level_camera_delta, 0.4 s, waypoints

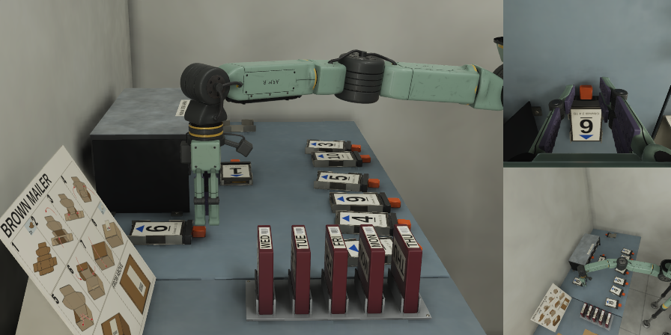R -84 495 1212, 0 100 -1, 2 -1 -100, 39. Base. Camera 549, 0 32 95, 100 0 0

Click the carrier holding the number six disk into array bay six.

R492533501 B500500500
